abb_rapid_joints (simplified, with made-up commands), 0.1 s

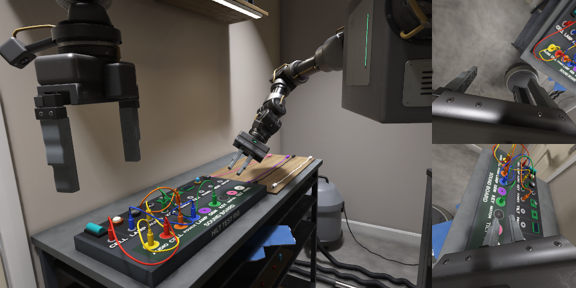R joints 73 55 -119 128 2 -27 23, 440 -152 119, 44 65 -61, 83 -4 56, 22. L joints -48 134 40 108 -65 21 144, 490 401 284, 0 0 -100, 0 -100 0, 110. Torso joints 754. Base. Camera 276 676 364, 26 -95 -19, -97 -25 -5
T_ROB_R: MoveAbsJ [73.2,55.2,-119.5,127.9,1.8,-26.8,22.5], v10, fine, tool0;
T_ROB_R: g_MoveTo 21.8;
T_ROB_L: MoveAbsJ [-48.3,134.1,39.9,108.2,-64.8,20.9,144.5], v10, fine, tool0;
T_ROB_L: g_MoveTo 110.0;
Set_torso [754.2];
Set_base [0.0,0.0,0.0];

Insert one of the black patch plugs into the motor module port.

T_ROB_R: MoveAbsJ [74.8,60.1,-120.3,128.1,0.2,-20.7,3.3], v200, fine, tool0;
T_ROB_R: g_MoveTo 22.3;
